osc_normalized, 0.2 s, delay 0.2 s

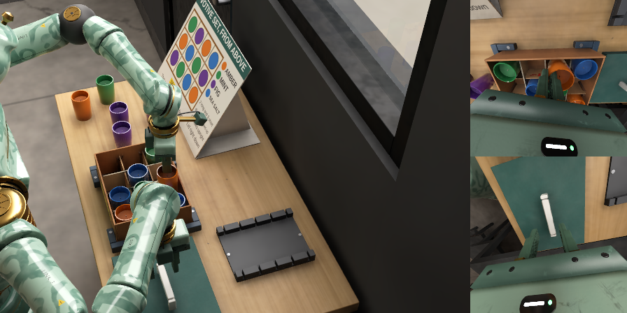R 388 -343 114, 1 -1 -100, 99 -15 1, 40. L 516 -74 112, -1 0 -100, -40 -92 0, 4. Base. Camera 132 -1102 1258, 34 61 -71, 88 -47 2

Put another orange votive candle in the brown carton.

[0.000, 0.000, 0.000, 0.000, 0.000, 0.000, 0.27, 0.003, 0.001, -0.072, 0.000, 0.000, 0.000, 1.00, 0.000, 0.000, 0.000]
